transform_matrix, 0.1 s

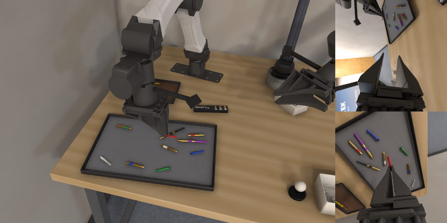R 486 -226 883, 10 12 -99, 99 9 11, 5. L 293 11 944, 73 -52 -45, -38 24 -89, 36. Camera 958 12 1398, -69 -33 -64, -43 90 0
right matrix: -0.101 0.990 0.098 0.486 0.989 0.089 0.121 -0.226 0.111 0.109 -0.988 0.883; gripper: 0.005
left matrix: -0.573 -0.380 0.726 0.293 -0.819 0.237 -0.523 0.011 0.027 -0.894 -0.447 0.944; gripper: 0.036

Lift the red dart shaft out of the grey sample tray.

right matrix: -0.205 0.973 0.110 0.465 0.964 0.181 0.195 -0.178 0.170 0.146 -0.975 0.890; gripper: 0.000
